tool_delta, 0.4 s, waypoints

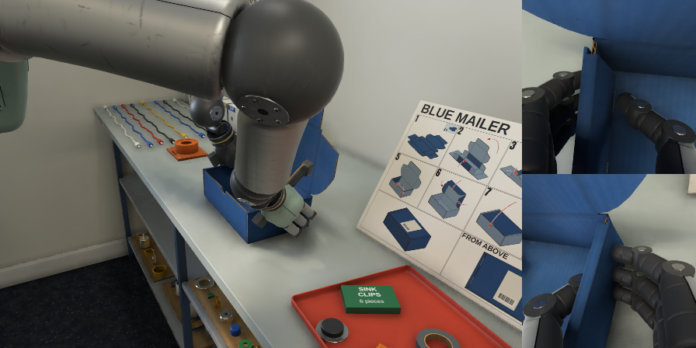R 67 424 791, 34 63 70, 70 33 -64, 6, tips 0 -14 143, 23 11 145, 0 10 144, -23 10 144. L -34 432 984, 36 87 33, 50 11 -86, 23, tips 0 17 145, 23 -23 147, 0 -24 147, -23 -24 147. Base. Camera 1265, 0 39 92, 100 0 0

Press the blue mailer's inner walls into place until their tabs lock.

R499498501502501499494t500523487i500487495m500489496r500494499 L500499500501500500494t500493500i500501500m500500500r500500500 B500500500
